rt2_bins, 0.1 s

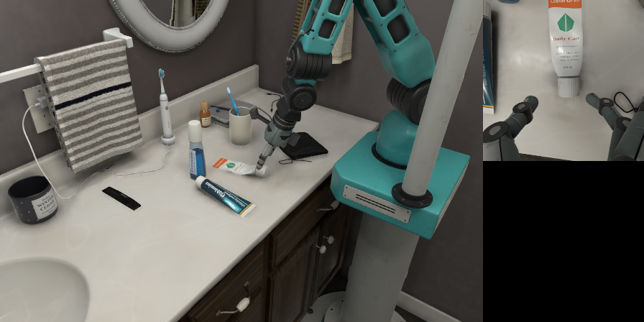R 314 228 70, 35 5 -94, 21 -98 2, 54, tips 0 -37 122, 19 86 109, 0 32 123, -19 84 111. Camera -186 969 635, 52 -66 -54, -78 -62 0

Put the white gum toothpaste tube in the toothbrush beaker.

0 129 127 127 127 129 127 128 128 128 128 128 128 128 128 130 128 128 128 128
